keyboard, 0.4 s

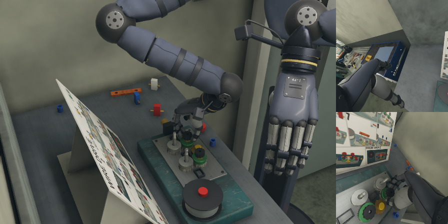R 58 762 862, 1 100 0, -80 1 60, 26, tips 15 26 124, 24 67 126, 6 67 125, -10 40 63, -21 39 57. L 194 501 539, 0 100 0, 26 0 97, 96, tips 15 12 123, 21 -106 124, 4 -106 125, -13 -107 122, -28 -104 102. Camera 1739, 0 62 78, 100 0 0

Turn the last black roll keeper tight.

R> q11 x6 thumb 0 1 -1 index 0 -4 0 middle 0 -2 0
